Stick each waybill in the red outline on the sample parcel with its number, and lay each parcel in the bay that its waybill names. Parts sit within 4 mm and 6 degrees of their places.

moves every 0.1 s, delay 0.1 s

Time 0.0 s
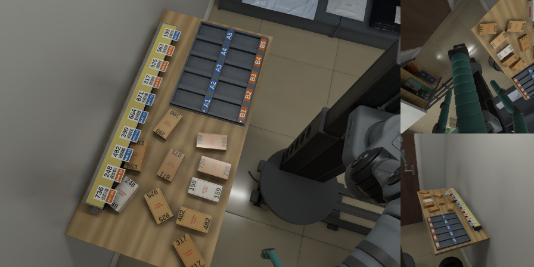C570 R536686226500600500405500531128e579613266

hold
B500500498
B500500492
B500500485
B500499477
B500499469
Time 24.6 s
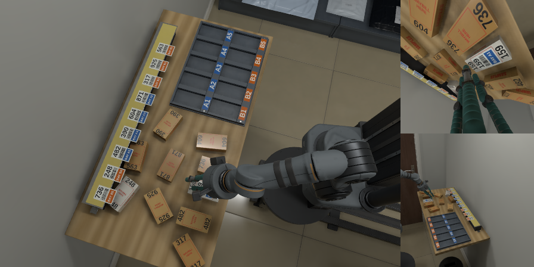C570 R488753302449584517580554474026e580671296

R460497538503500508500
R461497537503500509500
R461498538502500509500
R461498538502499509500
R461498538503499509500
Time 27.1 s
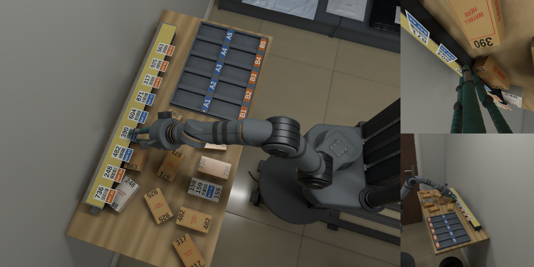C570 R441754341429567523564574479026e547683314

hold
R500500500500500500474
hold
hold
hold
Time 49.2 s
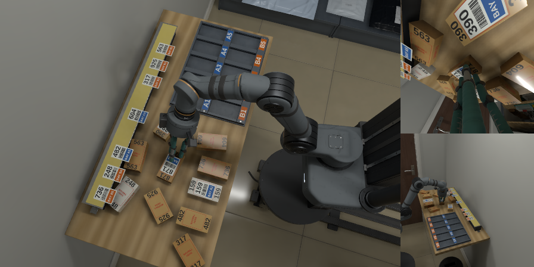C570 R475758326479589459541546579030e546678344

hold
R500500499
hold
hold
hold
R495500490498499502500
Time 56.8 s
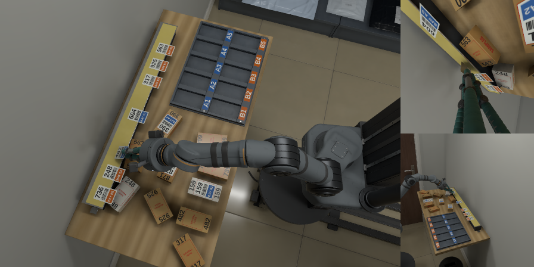C570 R438742321430567522564574479005e550685301

R540497461498500493500
R541502459498500493500
R541504460499500493500
R542504460498500492500
R542504460498500492500
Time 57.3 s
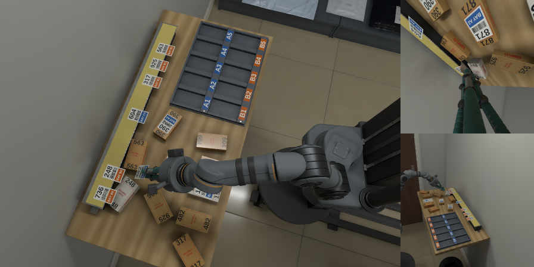C570 R459741300437575519572566477005e565679291

R542504460498500492500
R542504460498500493500
R542505460498500493500
R541505461498500493500
R538507464499500493500
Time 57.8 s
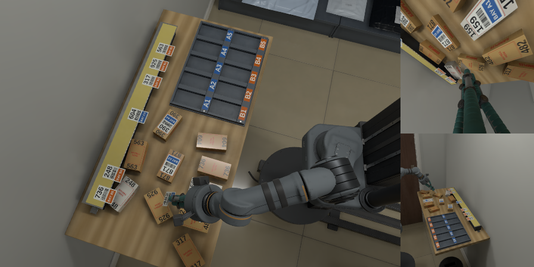C570 R481743279447583516579556475005e577676284

R528512474499500495500
R518517486
R513518494
R511514497500500499500
R508507498
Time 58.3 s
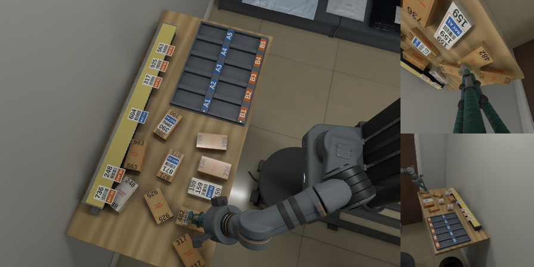C570 R493750269452586515582551475004e582676280

hold
R500500500
hold
hold
hold
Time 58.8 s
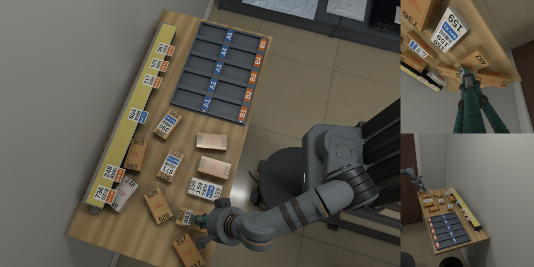C570 R494751268452587515583550475004e583676280

R502503499
R504506499
R504507499
R504507499500500501500
R504508499
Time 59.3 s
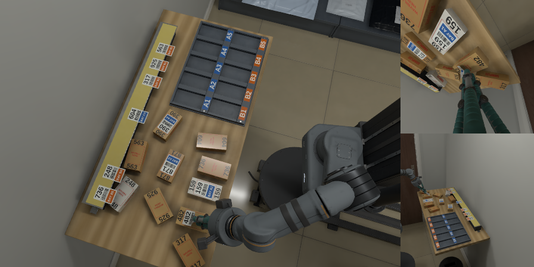C570 R496754268452586515583550475004e584676280

R503508498
R502509499
R501509500
R501509500
R501509499
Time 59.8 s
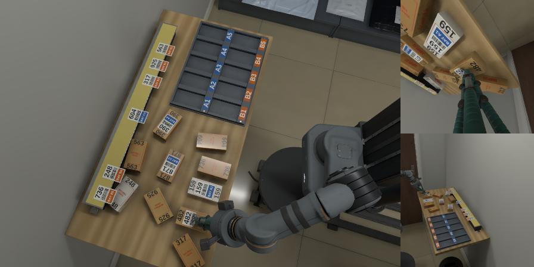C570 R497758267451586515582551475004e584676279

R500506500
hold
hold
R500504500500500499512
hold
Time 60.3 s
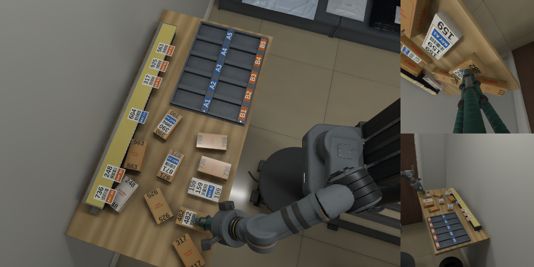C570 R497759267451586515582552475004e584676279

hold
hold
hold
hold
hold
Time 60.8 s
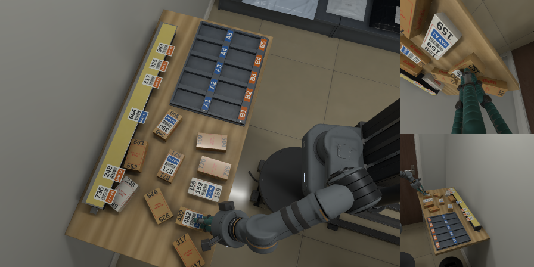C570 R497759267451586515582551475017e584676279

hold
R500503501500500499512
hold
hold
hold
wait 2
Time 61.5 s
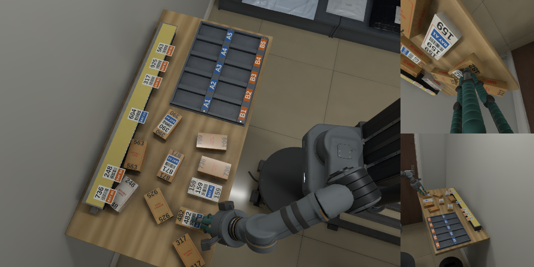C570 R497759267451586515582551475028e584676279

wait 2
R501499499
R504496498
R509493497
R512492497
R508495498
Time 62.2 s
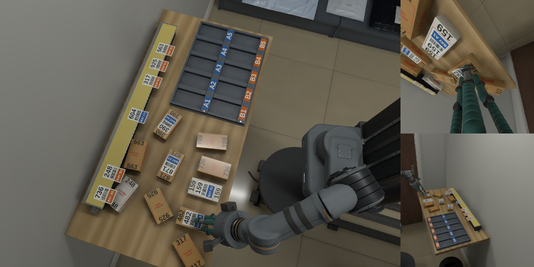C570 R500757266451586515582551475030e587675279

R503499499
hold
hold
hold
hold
R488500504500501500500
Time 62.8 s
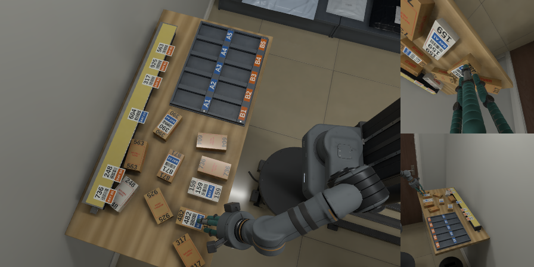C570 R501757266452586515582551475030e588675279

R478500507
R481505506
R491509503
R498506501
hold
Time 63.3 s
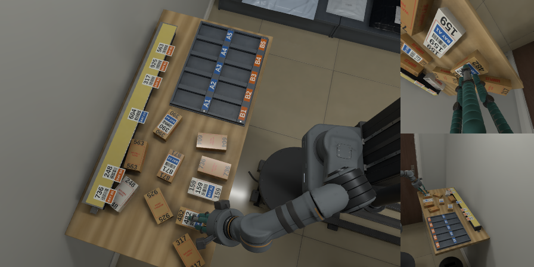C570 R494758268452586515582551474029e582677279

R499498501500500500500
R495493502
R480492506
R468497510
R474506508
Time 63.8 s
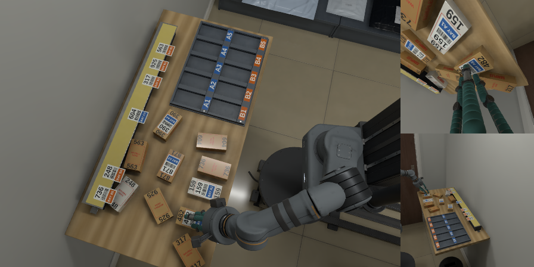C570 R487756270452586516582551474030e576678280

R490511503
R500507499
hold
hold
R493490501500500501497
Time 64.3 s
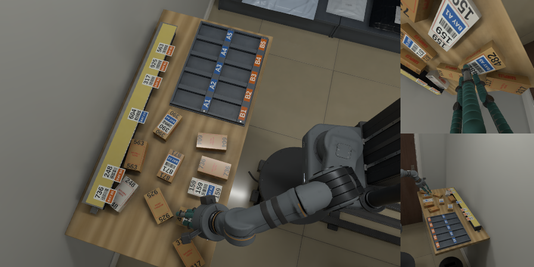C570 R484758271451586515582551474029e573679280

R484479504501500502500
R467479508502500505500
R453489512502500508500
R445497513503500510500
R444498514503500511500
